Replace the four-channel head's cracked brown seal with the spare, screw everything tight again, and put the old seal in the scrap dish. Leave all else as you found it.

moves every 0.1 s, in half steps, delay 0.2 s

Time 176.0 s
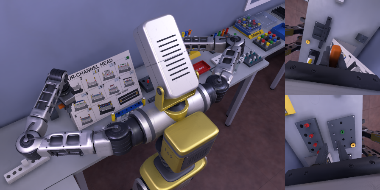C550 R547764510500600500557500418027e616696492 L429747430499600500423499564015e414704361

L596500536501428498500e503504574
L594500539500426500500e506502581
L594500539500426500500
L594500536501426498500
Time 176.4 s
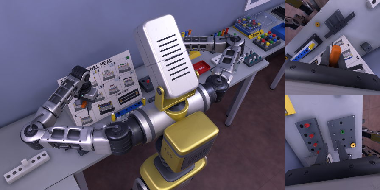C550 R547764510500600500557500418027e616696492 L448746436499600500403499523015e414705371

L594500536501428498500e522494585
L587500535501430498500e528478584
L578500531500436500500
L559508523501452498500
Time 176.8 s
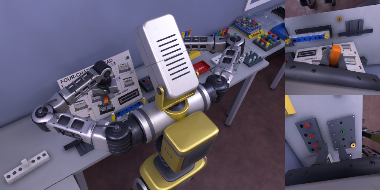C550 R547764510500600500557500418027e616695492 L469747443500600500405500469015e419706390

L538518516501470498500
L517528507501484498500
L506532502
L500530500500500500500
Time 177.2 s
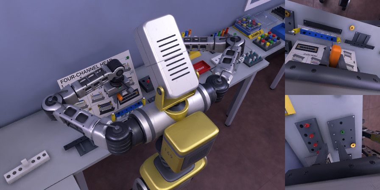C550 R547764510500600500557500418027e616696492 L480750448500600500420500441015e425706403

L498524499
L500514500
hold
hold
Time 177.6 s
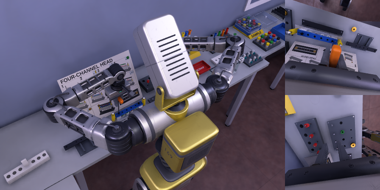C550 R547764510500600500557500418027e616696492 L480755448500600500420500440015e425709403

hold
L499506502
L499512502
L498512499
L498510499
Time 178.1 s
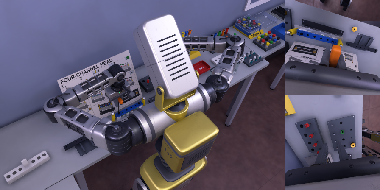C550 R547764510500600500557500418027e616696492 L480757448500600500420500441015e425709403

L500506500
hold
hold
L500500500500544500500
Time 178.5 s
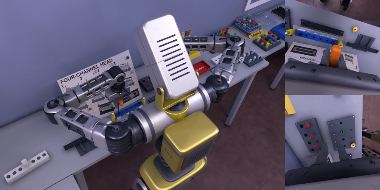C550 R547764510500600500557500418027e616696492 L480758448500600500420500441015e425710402

L498502499500590500500
L498500499500606500500
L497500501500606500500e497486498
L497500501500606500500
